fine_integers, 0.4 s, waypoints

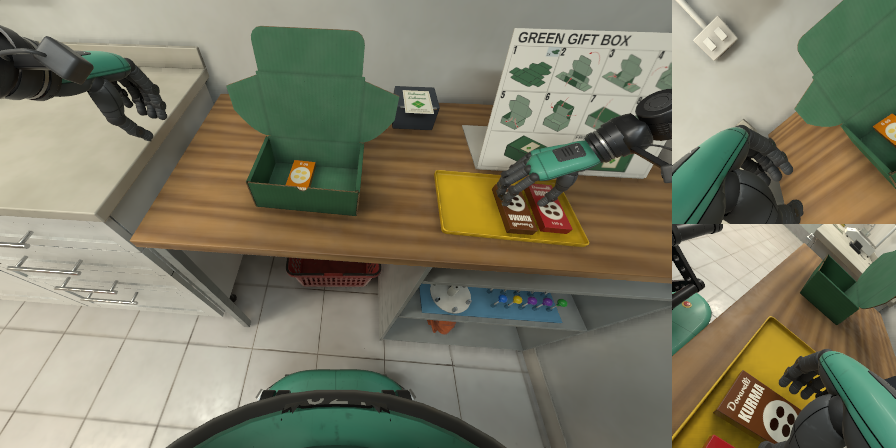R 488 -408 49, 0 0 -100, 9 100 0, 62, tips 15 8 124, 21 85 126, 4 85 125, -13 86 122, -28 87 109. L 496 296 233, 22 -3 -98, -96 15 -22, 29, tips 15 -25 124, 21 -68 126, 4 -69 125, -12 -70 122, -27 -71 109. Base. Head 0 49. Camera 124 0 480, 57 0 -82, 0 -100 0
48787,-40761,4920,-1387,-31336,11,6182,1532,812,12445,2131,8489,12577,395,8498,12517,-1280,8555,12151,-2755,8743,10918,49647,29561,23254,-19445,22657,-2548,2855,1514,-2527,12432,2089,-6831,12557,358,-6933,12535,-1228,-6971,12170,-2745,-7122,10935,0,0,0,-14,8497

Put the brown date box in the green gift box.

48851,-40671,2231,-1339,-31359,44,6220,1534,789,12444,2128,8508,12576,398,8449,12522,-1274,8496,12153,-2789,8711,10919,49685,29558,23244,-19448,22659,-2545,2877,1486,-2561,12409,2086,-6864,12565,361,-6939,12532,-1229,-7021,12171,-2736,-7107,10933,0,-5,-2,-17,8499
